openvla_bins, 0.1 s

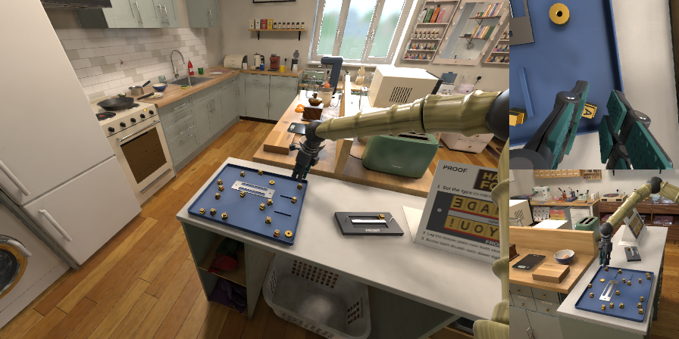R 206 24 903, -13 72 68, 72 -41 57, 24. Base. Camera 1506, 0 -81 -59

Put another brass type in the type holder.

128 129 130 129 130 129 54 128 128 128
